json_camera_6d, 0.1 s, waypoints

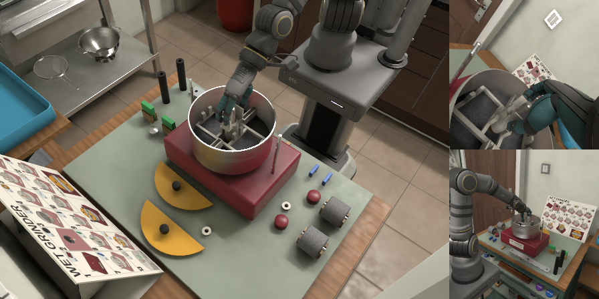R 18 -79 813, -16 71 68, -62 47 -63, 46, tips 14 9 104, 18 67 105, 4 68 105. Base. Camera 828, 0 -59 -81
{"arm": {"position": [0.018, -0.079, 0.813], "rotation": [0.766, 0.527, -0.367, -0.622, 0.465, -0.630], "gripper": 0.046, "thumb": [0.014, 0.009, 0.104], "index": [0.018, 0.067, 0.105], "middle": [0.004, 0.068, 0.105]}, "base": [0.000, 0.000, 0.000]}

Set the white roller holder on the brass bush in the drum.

{"arm": {"position": [0.018, -0.079, 0.813], "rotation": [0.767, 0.527, -0.367, -0.621, 0.466, -0.630], "gripper": 0.032, "thumb": [0.014, 0.024, 0.102], "index": [0.018, 0.058, 0.104], "middle": [0.004, 0.063, 0.104]}, "base": [0.000, 0.000, 0.000]}
